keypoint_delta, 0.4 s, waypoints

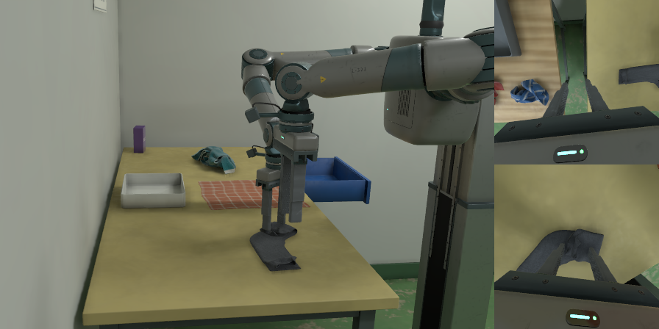R 97 541 1477, 0 100 0, 65 0 76, 60. L 99 351 1024, 1 100 0, -26 0 97, 44. Base. Camera 708, 1 24 97, 100 -4 0

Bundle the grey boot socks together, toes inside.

R536500541474486471483510481 L500500500 B500500500
